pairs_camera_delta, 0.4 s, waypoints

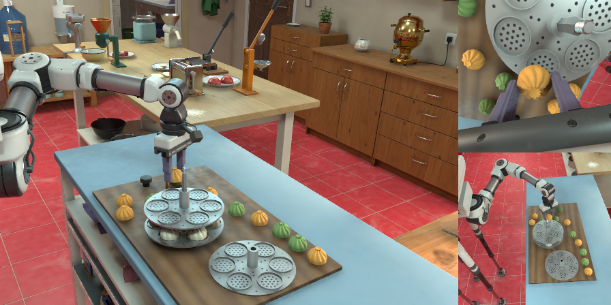R -147 57 1254, -4 92 40, -48 33 -81, 47. Base. Camera 706, 4 -92 -40

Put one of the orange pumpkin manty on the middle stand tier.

position x=-3 y=+1 z=-14 rotation rx=-0.5 ry=-0.1 rz=+0.1 grip=-3 | base forward=+0 left=+0 turn_left=+0.0
